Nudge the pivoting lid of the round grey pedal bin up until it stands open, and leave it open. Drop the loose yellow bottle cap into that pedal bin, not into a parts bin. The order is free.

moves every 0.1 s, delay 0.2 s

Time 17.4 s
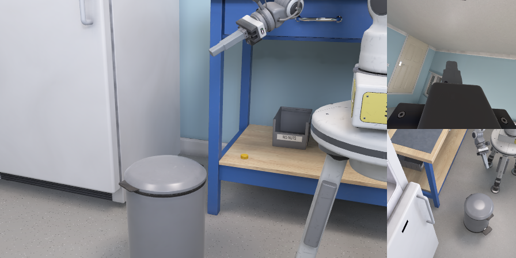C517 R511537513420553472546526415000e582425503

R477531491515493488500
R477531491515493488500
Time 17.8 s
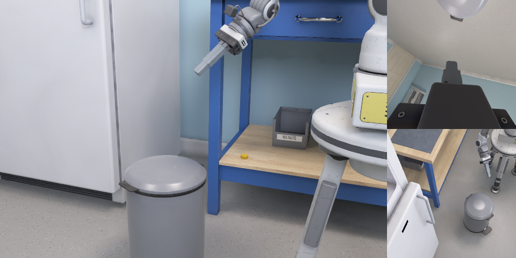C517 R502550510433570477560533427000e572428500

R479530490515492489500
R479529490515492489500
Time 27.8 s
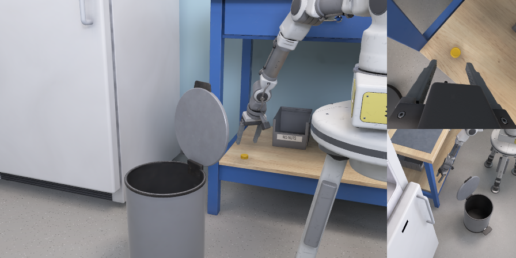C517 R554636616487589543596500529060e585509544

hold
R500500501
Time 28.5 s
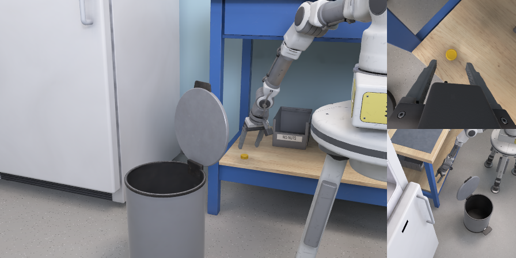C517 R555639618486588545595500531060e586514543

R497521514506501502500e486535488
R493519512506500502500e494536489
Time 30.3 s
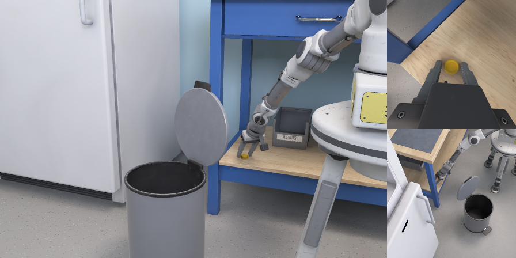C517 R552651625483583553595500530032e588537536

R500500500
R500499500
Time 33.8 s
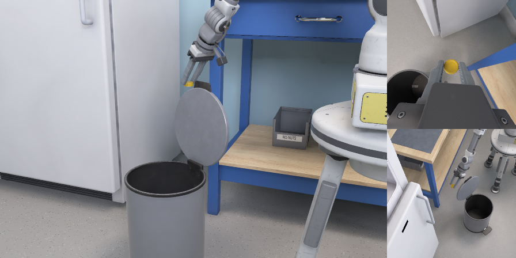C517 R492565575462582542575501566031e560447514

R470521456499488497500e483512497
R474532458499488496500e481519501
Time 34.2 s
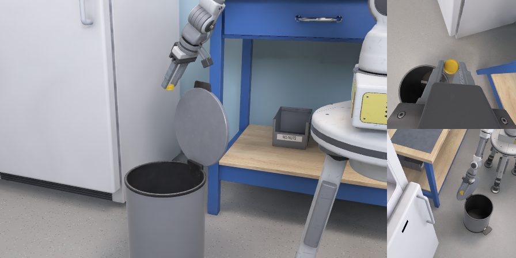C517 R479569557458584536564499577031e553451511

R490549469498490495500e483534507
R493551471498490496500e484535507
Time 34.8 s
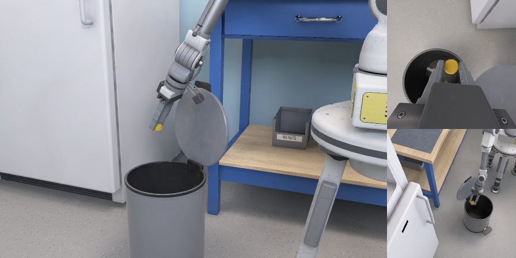C517 R472598537460589523546497589031e542472514

R499553478497492498500
R499549481498492498500
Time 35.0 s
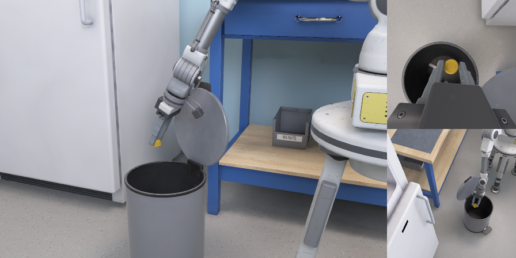C517 R472609532461590519540498592031e541482516

R499538485499493499500
R500526490499495499500
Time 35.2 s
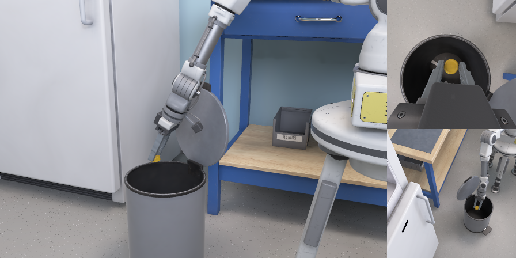C517 R471623527461591514534500594031e539490516

R500512496
R500505498
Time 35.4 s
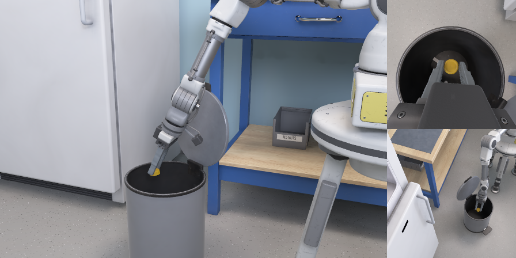C517 R471627525461591513530500595031e538496515

hold
hold
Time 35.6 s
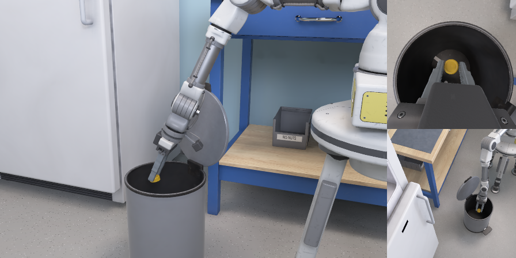C517 R471629525461591512529500596031e537496515

R500499500
hold
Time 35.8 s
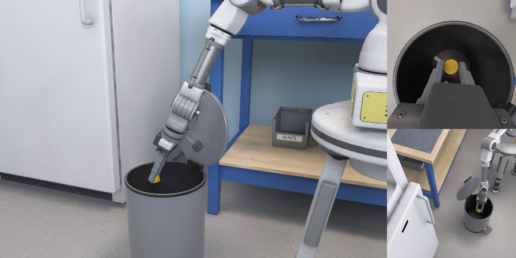C517 R471629524461591512529500596031e537497515

R500499500500500500540
R500500500500500500540
R500500500500500500540
R500500500500500500533
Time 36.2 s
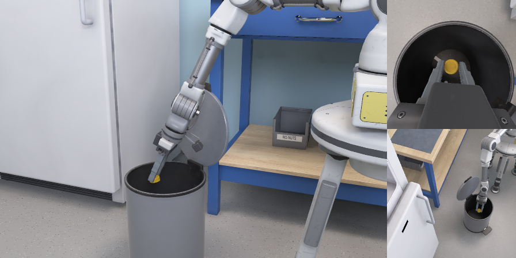C517 R471629525461591512529500596040e537496515

hold
hold
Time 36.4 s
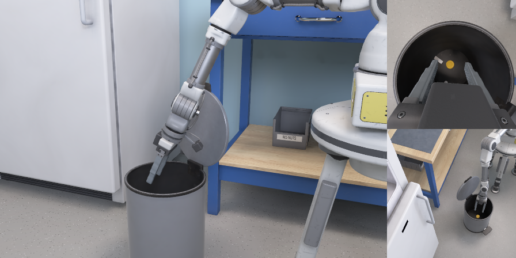C517 R471629524461591512529500596069e537496515

R500499500
R500492500
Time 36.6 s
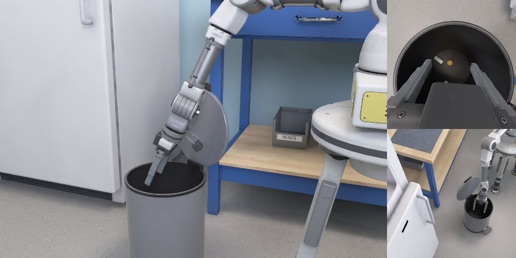C517 R471629525461591512529500596080e537496515

R501483499
R503470498500500498500
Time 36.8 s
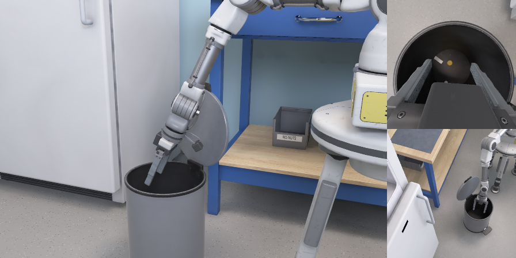C517 R471629524461591512529500596080e537495515

R506461496499500496500
R508454493499499496500
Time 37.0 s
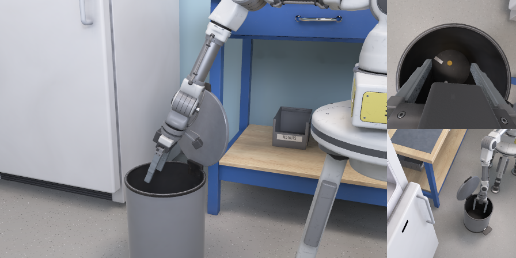C517 R472625524462592512529500596080e537489513

R512452491498500496500e483446448
R515453489499500496500e486451445
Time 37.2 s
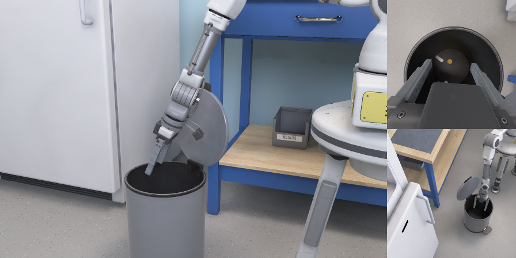C517 R473616523464593511529500596080e533479506

R514457487499500496500e492458450
R514470489e499470468
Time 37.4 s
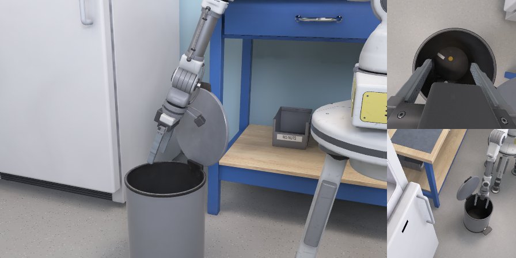C517 R476607521466594510529500596080e531468495

R511481491e501481480
R506491496500500499500e500491490
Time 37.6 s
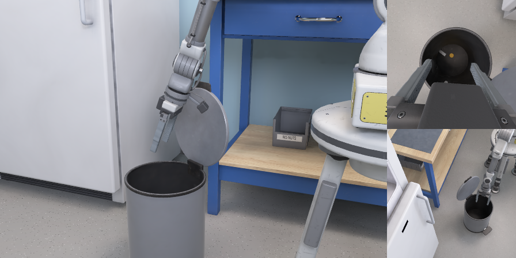C517 R478598519469594509529500596080e531461489

Re499498496
R500500500500500499500
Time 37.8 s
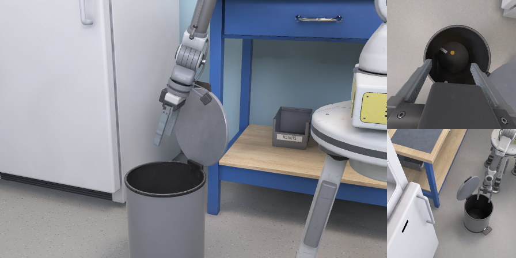C517 R480595517469595509529500596080e531459486

hold
hold
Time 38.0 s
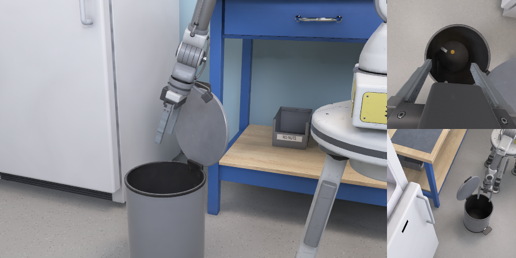C517 R480595517470595509529500596080e531459486

hold
hold
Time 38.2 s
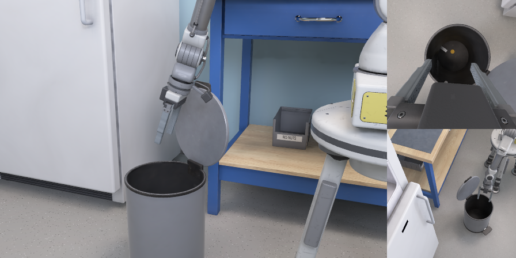C517 R480595517470595509529500596080e530459485

hold
hold
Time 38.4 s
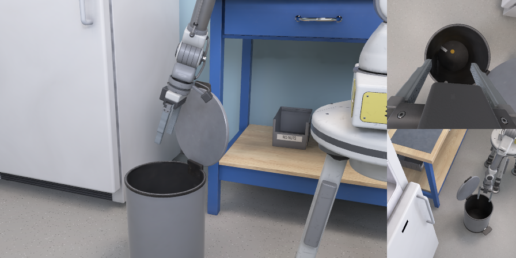C517 R480595517470595509529500596080e530459485

hold
hold
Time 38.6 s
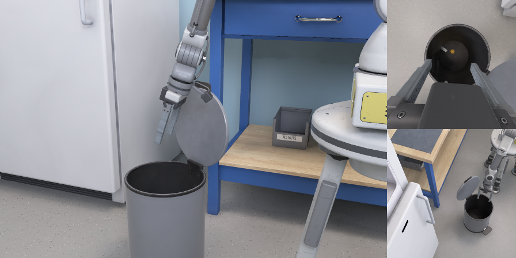C517 R480595517470595509529500596080e530459485

hold
hold
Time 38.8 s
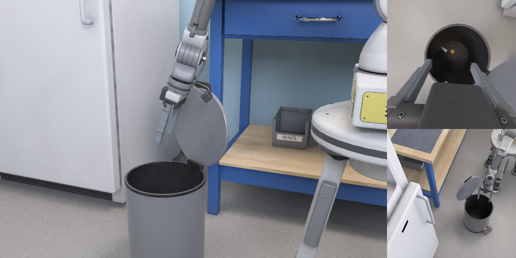C517 R480595517470595509529500596080e530459485

hold
hold
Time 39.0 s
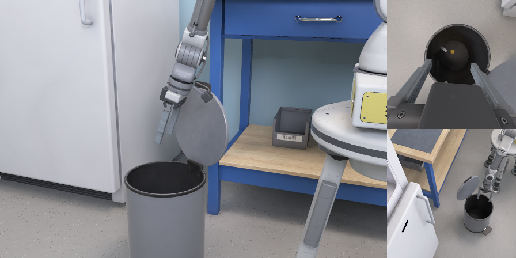C517 R480595517470595509529500596080e530459485

done
